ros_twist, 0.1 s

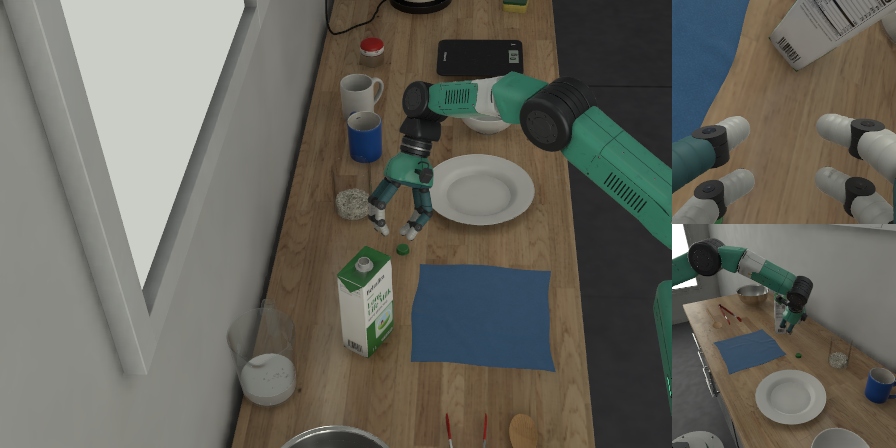R 628 -259 128, 23 54 -81, 87 27 42, 39, tips 18 -27 147, 18 27 146, -18 27 146, -18 -27 146. Camera 500 1141 1404, 13 -74 -67, -99 -11 -6

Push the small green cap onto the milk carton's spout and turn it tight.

twist: {linear: {x: 0.008, y: -0.102, z: -0.044}, angular: {x: -0.88, y: -0.07, z: 0.70}}
gripper: {position: 0.039}
thumb: {thumb_x: 0.000, thumb_y: 0.000, thumb_z: 0.000}
index: {index_x: 0.000, index_y: 0.000, index_z: 0.000}
middle: {middle_x: 0.000, middle_y: 0.000, middle_z: 0.000}
ring: {ring_x: 0.000, ring_y: 0.000, ring_z: 0.000}
